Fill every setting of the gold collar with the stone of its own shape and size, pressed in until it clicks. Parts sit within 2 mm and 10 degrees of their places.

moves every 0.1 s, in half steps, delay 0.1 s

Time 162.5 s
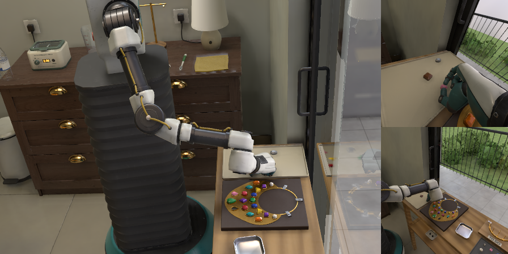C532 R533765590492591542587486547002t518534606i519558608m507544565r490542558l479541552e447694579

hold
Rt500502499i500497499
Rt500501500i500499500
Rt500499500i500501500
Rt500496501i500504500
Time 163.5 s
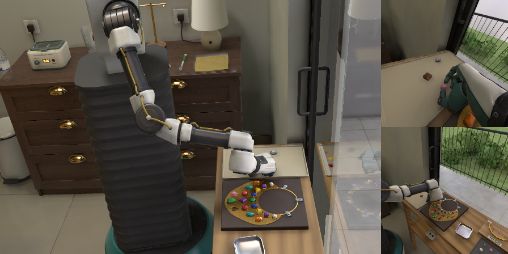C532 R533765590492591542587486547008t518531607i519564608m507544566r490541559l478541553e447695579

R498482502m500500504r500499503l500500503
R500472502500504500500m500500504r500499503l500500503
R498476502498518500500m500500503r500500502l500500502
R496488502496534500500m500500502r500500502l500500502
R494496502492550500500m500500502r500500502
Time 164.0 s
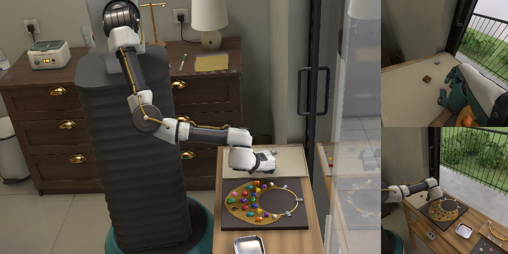C532 R533762590494591541590487541008t518531606i518564608m507543573r490540564l478541557e440693576

R496496502490558500500r500500502
R498494504490560500500l501499501
R498496506490556502500
R500496506490552502500
R500498506488554504500l500499501
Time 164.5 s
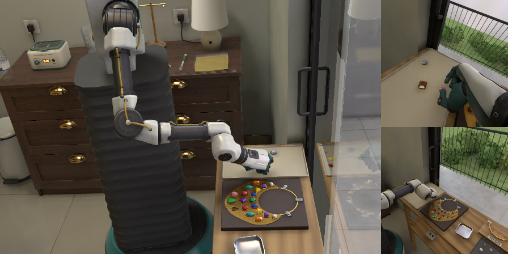C532 R533761590509593534599489502008t518531606i518564608m507543574r490540566l478540559e427697578

R500498504488556506500
R498498504488558508500
R500498504486562512500
R500498504484572514500
R500498504486578518500
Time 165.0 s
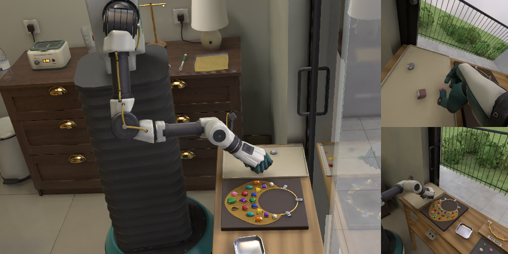C532 R533761590517597519591493458008t518531606i518564608m507543574r490540566l478539560e422707594

R500500504488580520500
R500500504490580520500
R500500504492580520500
R500498504496578518500
R500498504500578516500
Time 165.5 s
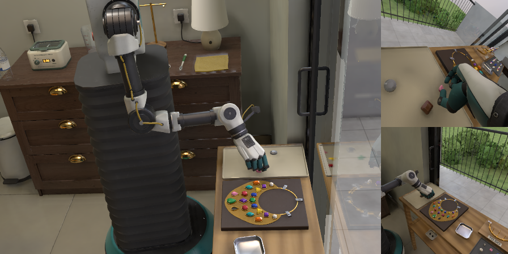C532 R532761589509600502548497412008t518531606i518564608m507543574r490540566l478539560e435713616

R498500504502578514500
R498502504502578510500
R498502504500566506500
R498502504500550504500
R498500502500528502500
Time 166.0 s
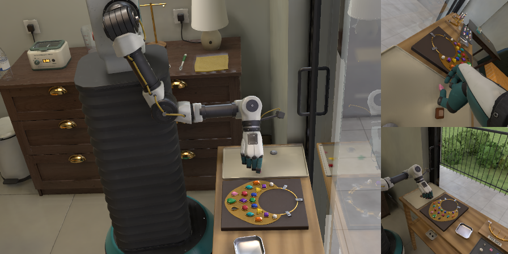C532 R532762590501600500487500401008t518531606i518564608m507543574r490540566l478539560e455710624

hold
hold
hold
R498506502500500500500
R498516504500502500500
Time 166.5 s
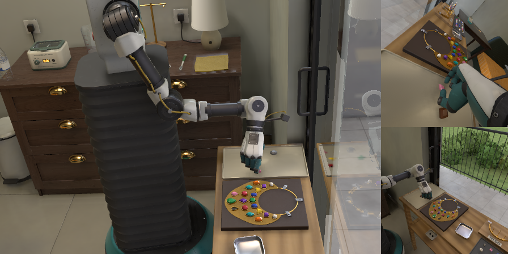C532 R532763590500600500475500403008t518531606i518564608m507543574r490540566l478539560e458709625

R498514504
hold
hold
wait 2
Rt500505500i501495500
hold
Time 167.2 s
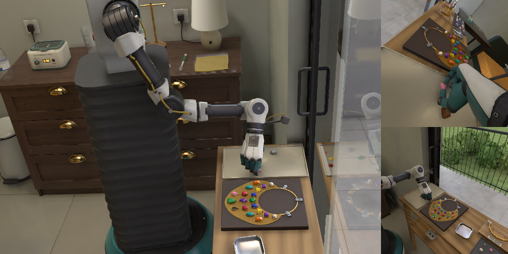C532 R532765590500600500474500403008t518531606i518564608m507543574r490540566l478539560e459709625

Ri501495500
Ri500495500
Rt500497499i500499499
R498498502t500500498i500497498m500500498r500501498l501500499
R498496502t500502498m500500497r500500497l501501497
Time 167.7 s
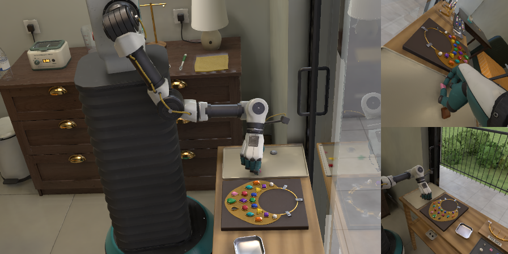C532 R532765590500600500474500403003t518533606i518558608m507543574r490540566l478539560e459709625

R498482502t500504499i500497499m500500497
R496466496m500500497r500500497l501500497
R486456474500490500500i501496499m500500497r500500497l500500498
R472460444500480500500m500500497l500500498
R454474406500466500500i501496498m500500497r500500497l500500498
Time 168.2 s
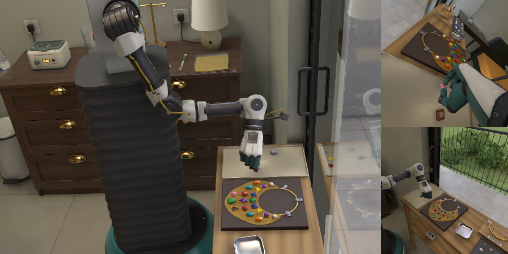C532 R530759587500600500477500403002t517534606i519558608m507543569r490540561l479540555e457709623

R441488380500456500500
R433494366500450500500t500504498i500495498m500500497r500501498l500501498
R433494368500450498500
R433496368500450498500
R437498376500452500500m500501499r500501499l500501499
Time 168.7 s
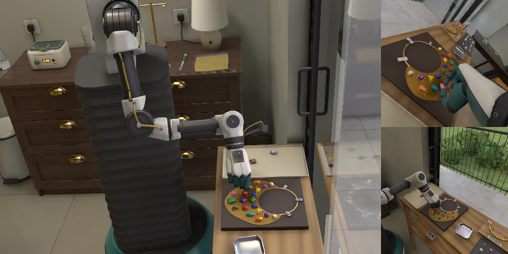C532 R515758555500600501518501402002t517533607i518557608m507543565r490541558l478541553e429703587

R450498400498462500500
R468500432500474500500
R486506466500486500500
R496510488
R500510502
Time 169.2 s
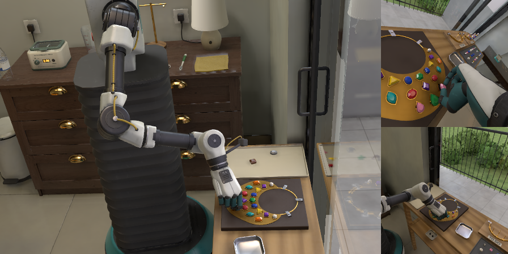C532 R507759539500600501538501408003t517533607i518557608m507544564r490541557l478541552e419688569

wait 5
R502496502
hold
hold
R502498502
hold
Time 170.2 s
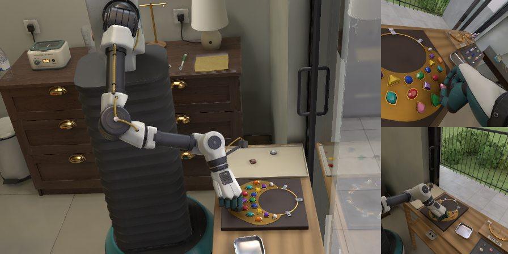C532 R507760539500600500538501408003t517533607i518557608m507544564r490541557l478541552e420689570

hold
R500500502500506500500
R500504502500512500500
hold
hold
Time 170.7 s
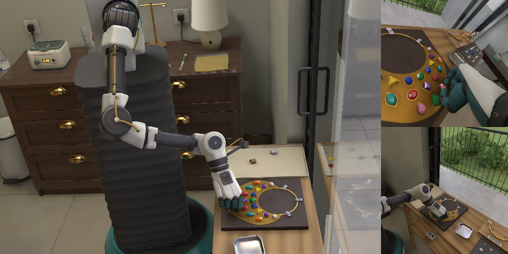C532 R507761539500600501535501406003t517533607i518557608m507544564r490541557l478541552e420690572

R500498502498502500500
hold
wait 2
Rt500502499i500498499
R502496502t501500500i500499500
Rt500498500i500502500
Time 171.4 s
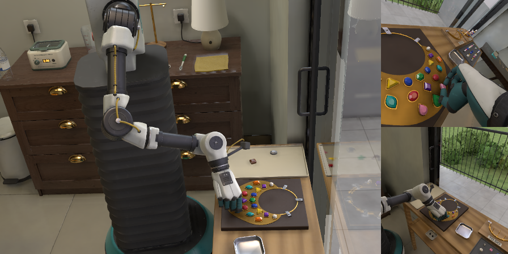C532 R507761539500600500532500405003t517533607i518557608m507544564r490541557l478541552e421692573

Rt500496501i500504500
Rt500497500i500505500
Rt500499500m500500502r500500502l500499501
R500492502i499502500
R500484502
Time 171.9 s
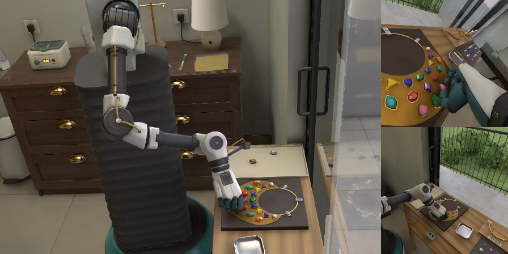C532 R507761539500600500532500405008t517531607i518562608m507544565r490541558l478541552e421691572

R498474502498492494500t500501500m500499502r500499501l501500502
R496470502494478486500m500499504r500499503
R492468504490468480500m500500505r500498503
R492468506488464476500m500500505r500499503l500500502
R494474508492470480500m500500504r500500502
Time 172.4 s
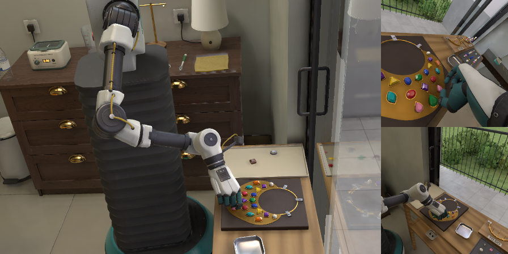C532 R507756539507600497543494410007t517531607i518563608m507543570r490540562l479541555e415683566

R498486508496482488500r500500502
Rr500500502l500500502
hold
Rr500501501
Rr500501501l501499502
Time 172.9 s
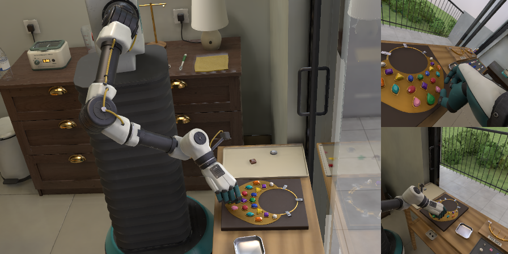C532 R507753540517598495554486417007t517532607i518563608m507543574r490539565l478540557e411675561

R500496500t512506502i499506505m499500505r500500502
Rt534521499i497535510m498510532r499500517l500499506
Rt545539489i504564500m496553551r496526548l497506529
Rt535551475i506564487m497597530r493578546l487540544
Rt508553467i508540483m500598495r493598516l477574525
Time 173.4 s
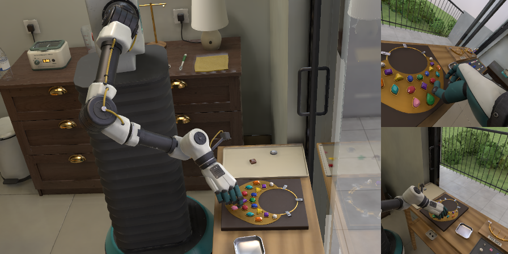C532 R507753540517598495554486417012t550550608i515598619m505555608r490541587l481539568e411674561

Rt494537473i507516489r496575487l483572500
Rt485520486i505506495m502511492l493537489
Rt492503499i500494506m500495504r500510491l499509494
Rt496486510i492463523m499458519r501480512l500496503
Rt491470514i490430526m500414501r504433515l506467511
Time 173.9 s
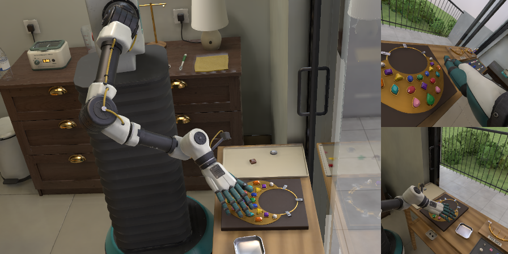C532 R507753540517598495554486417023t556603573i526638602m504645610r483640602l458614593e411674561

Rt480458509i495421514m502408466r506405484l516432494
Rt471456498i500442500m503441450r506425454l518434468
Ri502474496r503467455l506460459
Ri501492498l505491472
Rt493494498i499500500m500499496r501499493l503500489
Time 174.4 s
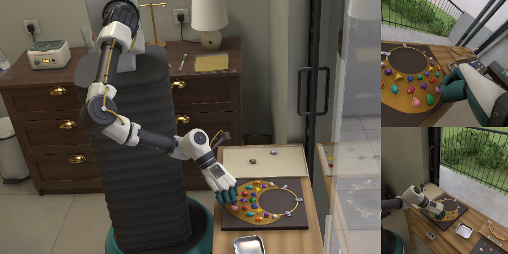C532 R507753540517598495554486417000t529551583i517550625m506544578r490540576l475539571e411674561

Rt497498498i499500500r500500495
R500502504t497498499i500498499l501500498
R500508504t498499499
R500516504
R500518500500500502500i500499500
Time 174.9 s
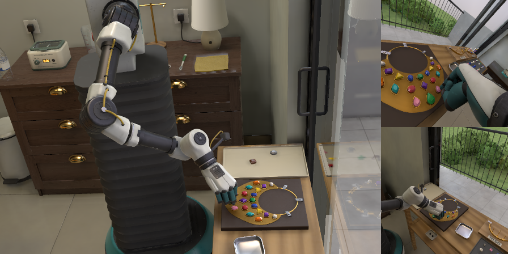C532 R506754540517598495554486417000t521544581i517548624m506543574r490540567l478539560e411676562

R498522498502500502500i500500501
R498522496502502502500i500502501
R496522496i500502501
hold
Ri499504501
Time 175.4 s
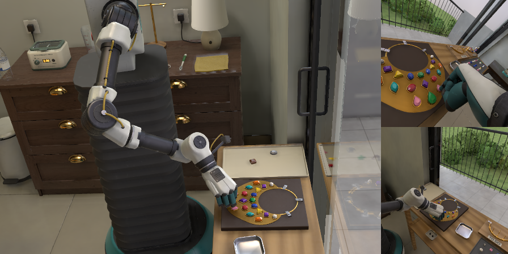C532 R506756540517598495554486417000t521544580i518545624m506543574r490540567l478539560e411680564

Ri499505502
Ri499505502
R496508502i499505502
R498488502500502502500i499506502
R496478518498494500500i498508502
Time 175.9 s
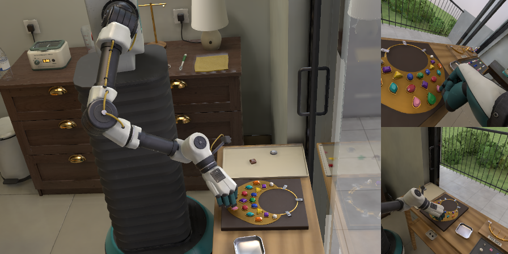C532 R507756540517598495554487417000t521544580i518545624m506543574r490540567l478539560e411679563

R490482554498480498500i499505501
R486496568500474500500i500502501
R488510548i500501500
R496518516i500499500
R498524498502500502500i500499500
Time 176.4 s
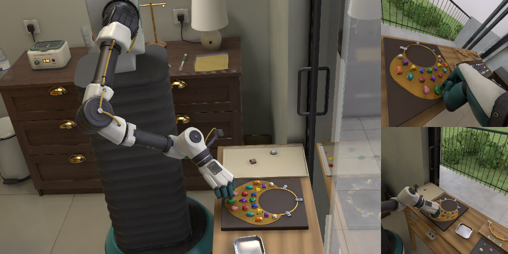C532 R504755548517598496563486424000t521544580i517549625m506543574r490540567l478539560e407676563

R498522494i500499500
R498522496i500501500
hold
hold
Ri500501501
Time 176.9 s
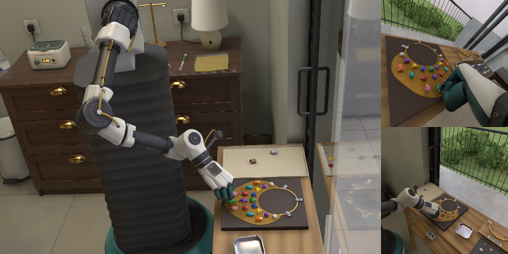C532 R505756548518598497564486424000t521544580i518545623m506543574r490540567l478539560e407679565

R496514498
R498498500i499504501
R502480508500500500500i499505502
R512480536498488500500i499505502
R522488562498476500500i500501500
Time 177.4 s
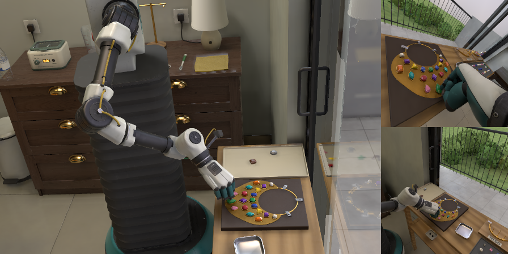C532 R505754548518598497564486424000t521544580i517549625m506543574r490540567l478539560e408676563

R518506558500478500500
R510514530500488500500i500498499
R502522504i500502501
R500522494502500502500i500502501
R498520492i500502501
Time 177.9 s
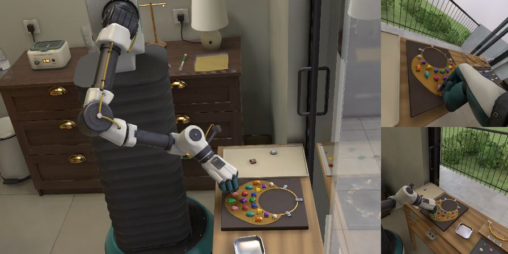C532 R508756557518598499572486432000t521544580i518544623m506543574r490540567l478539560e406683568

R498520494i499503501
hold
Ri499505502
hold
R496508498i499507502
R498486500500502502500i498508503
